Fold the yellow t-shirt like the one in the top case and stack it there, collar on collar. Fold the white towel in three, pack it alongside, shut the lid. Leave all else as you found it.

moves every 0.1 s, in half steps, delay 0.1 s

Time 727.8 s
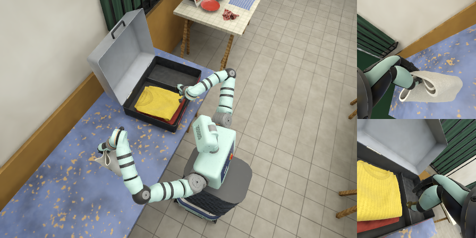C560 R510819494488597523454474585026t513520604i518558605m504559605e593779502 L412786368500600499600500510001t510464602i518452605m507449607e464776311

B511471485
B512465482
B514458479
B516453476
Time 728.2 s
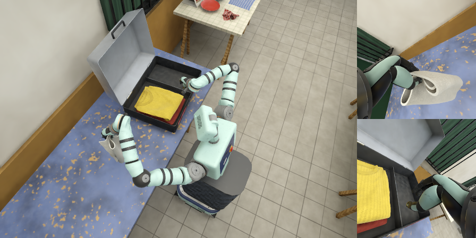C560 R519819514489597523458474587026t513520604i518558605m504559605e602779517 L414786393500600499600500504001t510464602i518452605m507449607e463776334

B517449474
B519445472
B520441470
B521437468
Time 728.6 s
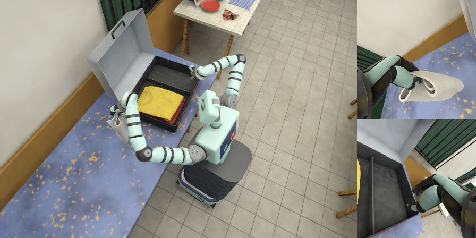C560 R535819544491597524466475591026t513520604i518558605m504559605e618779539 L420786433500600499600500496001t510464602i518452605m507449607e464776369

B522435467
B522434466
B522433466
B522433466
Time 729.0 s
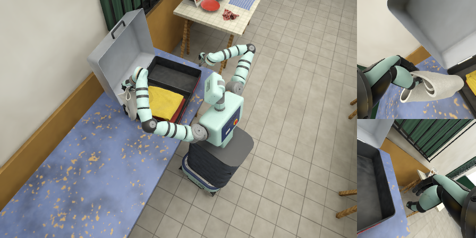C560 R559820578493597524476475594026t513520604i518558605m504559605e640779564 L433786480500600499599500485001t511464602i518451605m507449607e470776411

B522434466
B522435467
B521437468
B520440469
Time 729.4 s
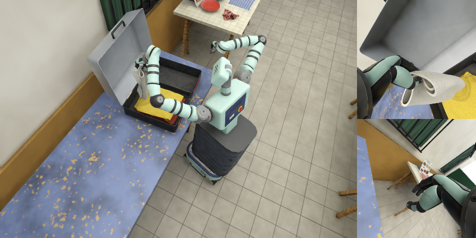C560 R585820609496597525485475596026t513520604i518558605m504559605e665779587 L450786524499600499597500475001t511464602i518451605m507449607e479776452

B519443471
B518446473
B517451475
B515456478
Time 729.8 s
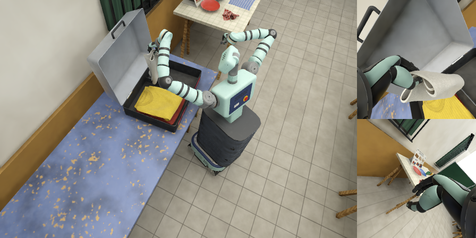C560 R609820633498597525494475597026t513520604i518558605m504559605e687779604 L467785560499600499594500467001t511464602i518451605m507449607e490776484

B513462481
B511468483
B509474486
B507480490
